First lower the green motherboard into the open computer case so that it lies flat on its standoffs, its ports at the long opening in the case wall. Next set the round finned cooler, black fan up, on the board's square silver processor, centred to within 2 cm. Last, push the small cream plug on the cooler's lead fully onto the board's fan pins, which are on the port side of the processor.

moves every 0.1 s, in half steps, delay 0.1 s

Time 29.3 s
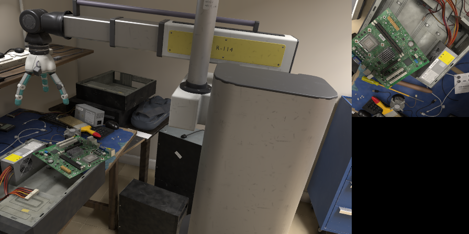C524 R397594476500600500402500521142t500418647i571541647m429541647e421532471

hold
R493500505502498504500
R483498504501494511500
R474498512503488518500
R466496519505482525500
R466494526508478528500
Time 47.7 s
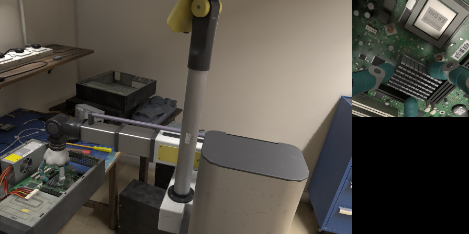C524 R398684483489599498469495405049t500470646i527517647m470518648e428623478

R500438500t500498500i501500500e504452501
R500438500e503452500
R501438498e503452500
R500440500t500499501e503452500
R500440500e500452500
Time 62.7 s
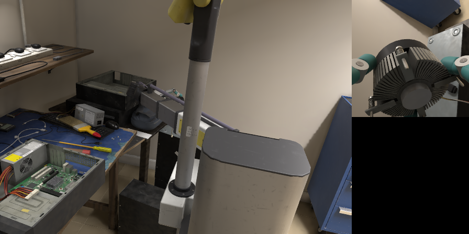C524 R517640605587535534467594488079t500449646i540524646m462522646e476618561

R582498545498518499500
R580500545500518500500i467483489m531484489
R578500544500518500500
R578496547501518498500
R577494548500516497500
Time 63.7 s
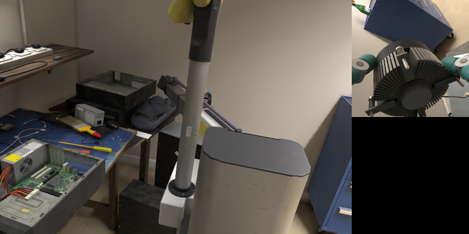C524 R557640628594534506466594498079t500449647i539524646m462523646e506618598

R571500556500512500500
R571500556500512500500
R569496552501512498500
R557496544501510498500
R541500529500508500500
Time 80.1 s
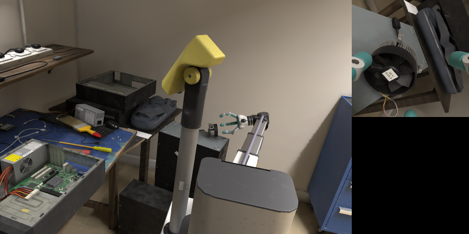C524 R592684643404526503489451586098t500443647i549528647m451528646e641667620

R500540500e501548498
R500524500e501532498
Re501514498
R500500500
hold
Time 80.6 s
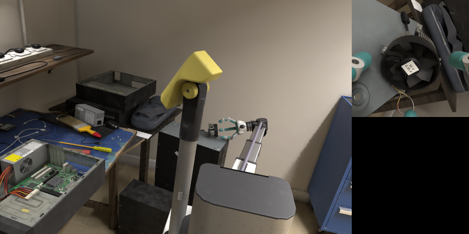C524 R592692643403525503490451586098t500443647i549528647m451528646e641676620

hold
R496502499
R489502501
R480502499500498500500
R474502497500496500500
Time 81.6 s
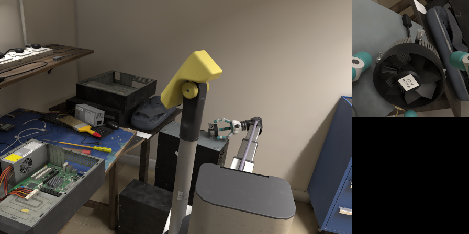C524 R584693644404527500486451586098t500443647i549528647m451528646e634676621

R483506502501498498500
R493502499500498500500
hold
hold
R500500500
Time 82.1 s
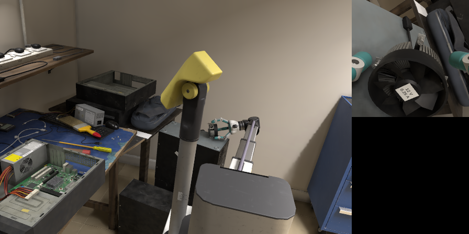C524 R581693643404527498484451586098t500443647i549528647m451528646e631677622

hold
R500502500
hold
hold
Rt500502500i499499500m501499500
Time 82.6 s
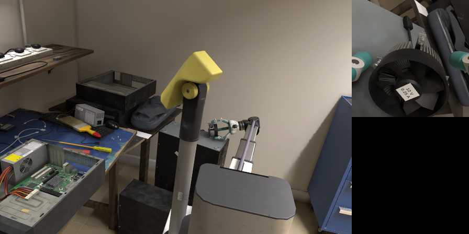C524 R581694643404528498484451586098t500443647i549528647m451528646e631677622

Rt500506500i496498500m504497500
Rm505497500
Rt500503500i496498500
Rt500502500i496498500m505498500
Rt500504500i496497500m505498500
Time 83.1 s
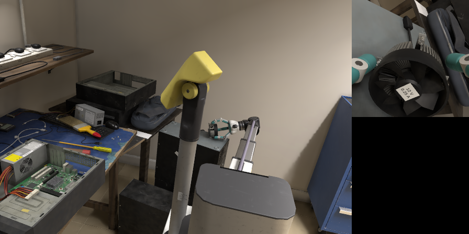C524 R581694643404528498484451586088t500448647i545526647m455526646e631677622

Ri496497500m504497500
Rt500505500i496497500m504497500
Rt500501500i499500500m501499500
Rt500510499i488493498m512493498
Rt500520496i476486494m524486494
Rt500527494i467481489m533481489
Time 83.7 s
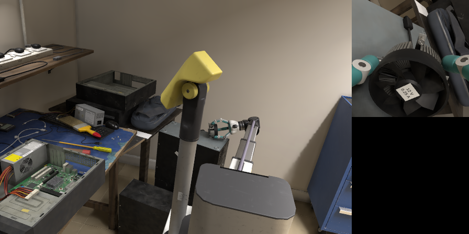C524 R581694643404528498484451586079t500452647i541524647m460523646e631677622

hold
Rt500526494m531482489
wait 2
R502498501
R502492501e500494500
R500486500e500486500
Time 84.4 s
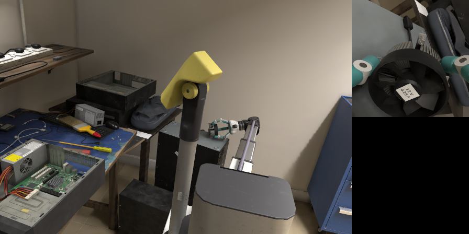C524 R581694643404528498484451586076t500453646i540523646m461522646e630677622

R500476500e498476499
R500468500e498468499
R500460500e501460498
R501452498e501456498
R501446498e501454498
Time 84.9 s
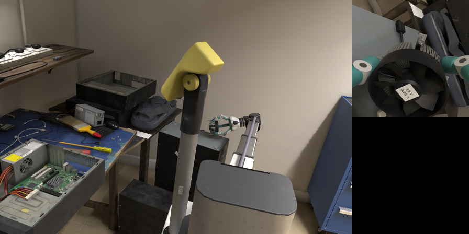C524 R581687643404527498484451586076t500453646i540523646m461522646e631671622

R500440500e501452498
R500440500e501452498
R500444500e501452498
R500444500e501452498
R500444500e501452498
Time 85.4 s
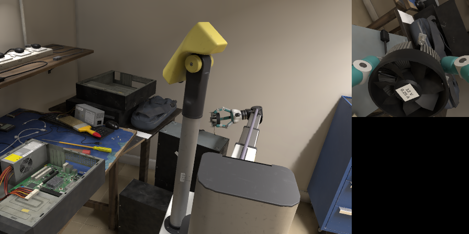C524 R581673643403526498485451586076t500453646i540523646m461522646e631658622

R500444500e501452498
R501446498e501452498
R500446500e500452497
R500446500e500452497
R500446500e500452500
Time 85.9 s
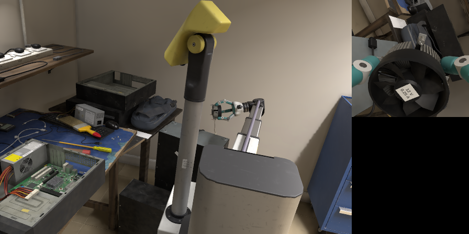C524 R581660643403526498485451586076t500453646i539523646m461522646e631646622

R500446500e500452497
R500444500i470481490m532484489e501452498
R500444500e501452498
R500444497e500452497
R500448497e500452497
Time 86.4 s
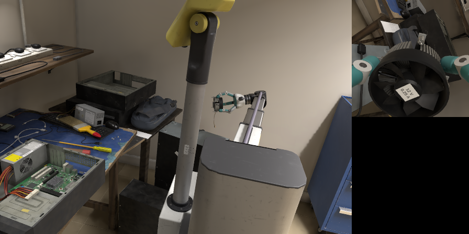C524 R581648643403526498485451586076t500453646i540523646m461523646e631633622

R500448500e501452498
R500448500e500452500
R500444500e501452498
R500444500e501452498
R500446500e501452498
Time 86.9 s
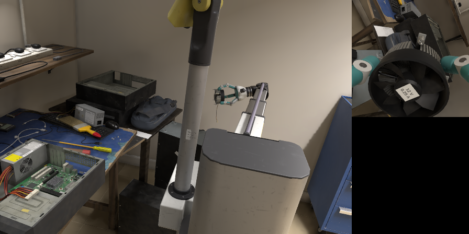C524 R581635643403526498485451586076t500453646i540523646m461523646e631621622

R500446500e501452498
R501446498e501452498
R500446500e501452498
R500446500e501452498
R500446500e501452498
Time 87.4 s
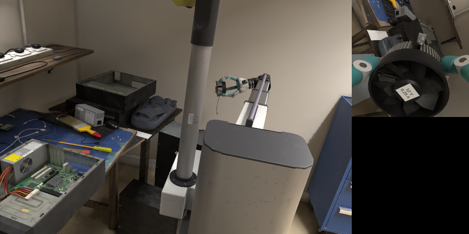C524 R581623643403526498485451586076t500453646i540523646m461523646e631608622

R501444498e501452498
R501446498e501452498
R500450500e498452499
R500456500e498452499
R500466500e498460499
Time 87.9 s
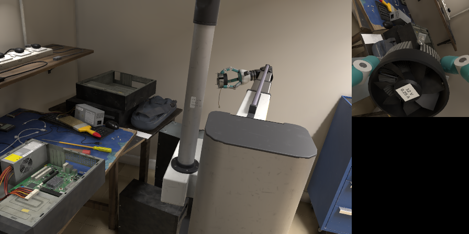C524 R581611643404527498485451586076t500453646i540523646m461523646e631596622

R500476500e498474499
R500486500e498486499
hold
hold
Ri469482490m531482489
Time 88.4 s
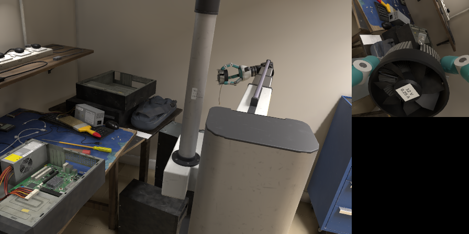C524 R581606643404528498484451586076t500453646i540523646m461523646e631589622

hold
hold
hold
hold
R482502490494502498500
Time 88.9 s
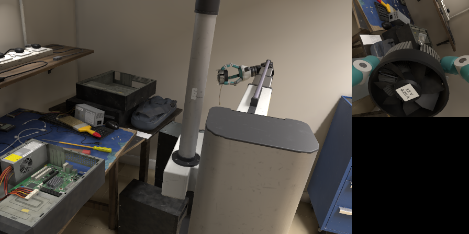C524 R581607643404527498484451586076t500453646i540523646m461522646e631590622

R462512477488502493500
R435518459480502489500
R421524451476502485500
R411528450473504483500
R411530447471504481500
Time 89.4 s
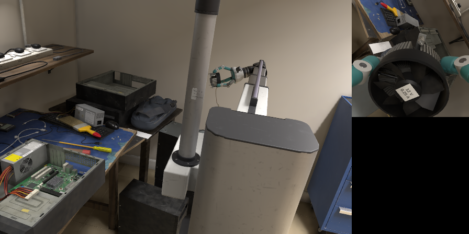C524 R568611635406535495482466592076t500453646i540523646m461522646e619590616

R412528446471502481500
R415530446473502480500
R416530451475502480500
R417528450475502480500
R417528452478502479500
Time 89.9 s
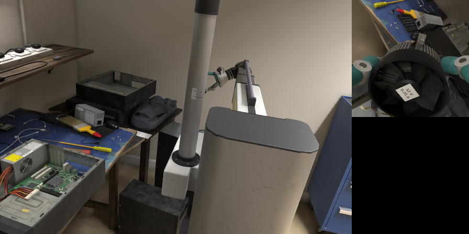C524 R546619622413548487481491598076t500453646i539523646m461522646e596590607

R417526452478502479500
R419526451481500479500
R419524451481500479500
R423526452482500478500
R423524455482502478500
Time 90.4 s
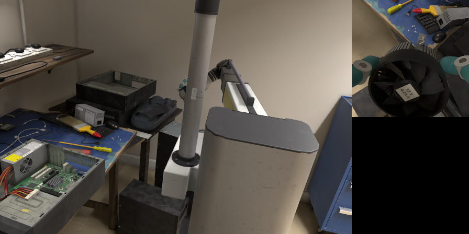C524 R525626610423560478482513598076t500453646i539523646m461522646e573590599

R426524457485502477500i470481490m532483489
R426520454487500479500
R429522454488500477500
R428520456489500478500
R426520457491500480500
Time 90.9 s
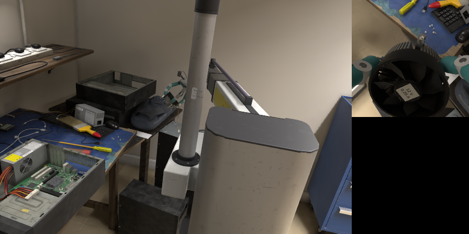C524 R507633598436571470487528595076t500453646i540523646m461523646e551589593

R429520457491500480500
R433520455492500478500
R432518457494500479500
R432516457495500481500
R436518458497500479500
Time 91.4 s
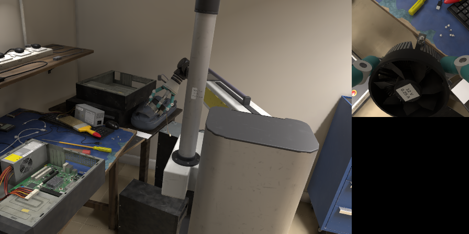C524 R489638587450579465493536593076t500453646i540523646m461523646e528589585

R436516455497500479500
R436514455498498480500
R436514455500498482500
R437512453500500482500
R439512452500500482500
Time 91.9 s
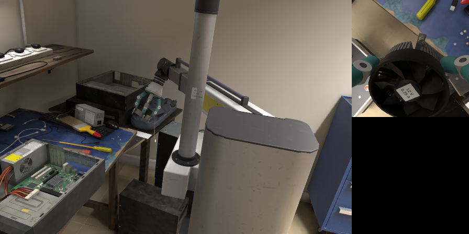C524 R474643576466587464499539592076t500453646i540523646m461523646e507589577

R440512456502500481500
R442512454504498483500
R444510451504498483500
R438508449504498485500
R440508448504500485500
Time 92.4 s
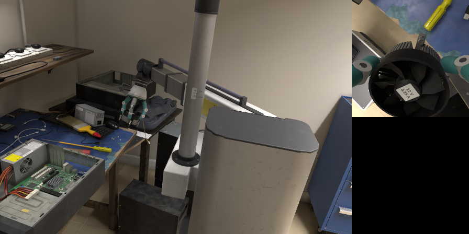C524 R459646564481592465505536593076t500453646i540523646m461523646e486589566

R444510451507498485500
R447508448507498485500
R442506447507498488500
R445504444507498488500
R447504441507498488500
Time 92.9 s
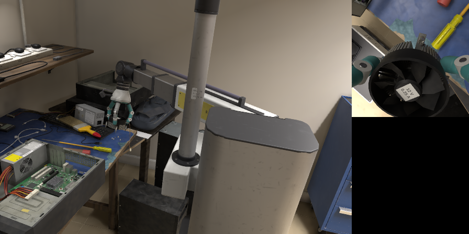C524 R444648551493595471508530595076t500453646i540523646m461523646e468589552

R450506441509496489500
R450504435508496491500
R453502435508496491500
R457502433508494491500
R457502433509494492500
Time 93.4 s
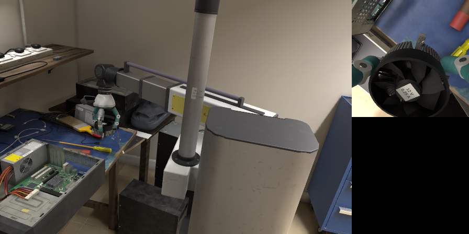C524 R432649536503597478507522597076t500453646i540523646m461523646e451589536

R457502426508494494500
R458500422507492495500
R462500417505490497500
R465502419507490498500
R471500416507488498500i469482489m530481489
